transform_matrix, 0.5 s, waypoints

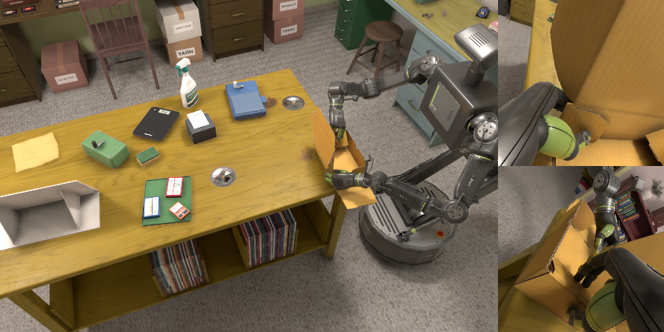R 499 -135 819, 31 13 -94, -4 99 12, 35, tips 14 22 124, 24 73 125, 6 72 124, -10 40 63, -21 40 57. L 570 41 791, 17 -85 -50, -98 -19 -1, 3, tips 14 -38 123, 22 -56 124, 6 -56 124, -11 -43 56, -22 -41 51. Base. Camera 1103 1046 2125, -11 -64 -76, -98 20 -3
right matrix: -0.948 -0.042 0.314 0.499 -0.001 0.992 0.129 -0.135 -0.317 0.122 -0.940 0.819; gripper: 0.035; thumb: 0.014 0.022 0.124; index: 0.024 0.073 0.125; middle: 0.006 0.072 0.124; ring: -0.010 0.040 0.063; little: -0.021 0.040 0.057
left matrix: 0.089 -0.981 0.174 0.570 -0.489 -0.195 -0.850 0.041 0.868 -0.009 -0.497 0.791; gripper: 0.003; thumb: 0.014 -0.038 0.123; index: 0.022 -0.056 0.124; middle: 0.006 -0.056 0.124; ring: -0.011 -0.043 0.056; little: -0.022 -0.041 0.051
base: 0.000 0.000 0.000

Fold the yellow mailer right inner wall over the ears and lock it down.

right matrix: -0.959 -0.051 0.278 0.499 -0.048 0.999 0.017 -0.132 -0.278 0.003 -0.960 0.810; gripper: 0.033; thumb: 0.016 0.023 0.124; index: 0.023 0.072 0.126; middle: 0.006 0.071 0.125; ring: -0.010 0.041 0.059; little: -0.021 0.041 0.053
left matrix: 0.092 -0.981 0.170 0.569 -0.493 -0.194 -0.848 0.040 0.865 -0.006 -0.502 0.788; gripper: 0.000; thumb: 0.013 -0.063 0.111; index: 0.020 -0.040 0.117; middle: 0.005 -0.044 0.117; ring: -0.011 -0.043 0.055; little: -0.021 -0.041 0.051
